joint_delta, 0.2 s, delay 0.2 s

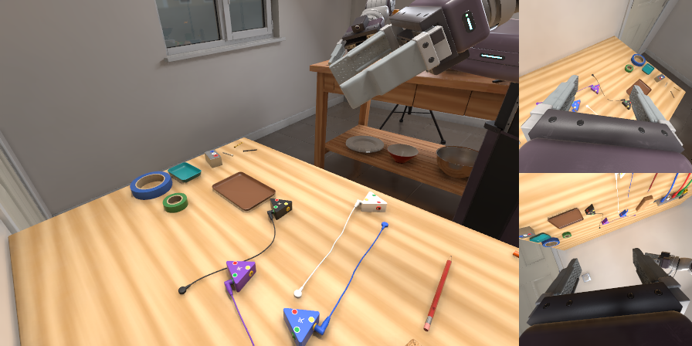R joints 33 4 52 130 -76 -62 8, 335 -140 298, 60 63 -49, -61 76 22, 94. L joints 21 -5 57 101 -52 -38 -155, 513 243 348, 83 -21 -52, -25 -97 0, 94. Torso joints 858. Camera 659 563 428, -8 -85 -52, -99 14 -7

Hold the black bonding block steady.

R499503497501502500499500 L501505492506504497495500 T453
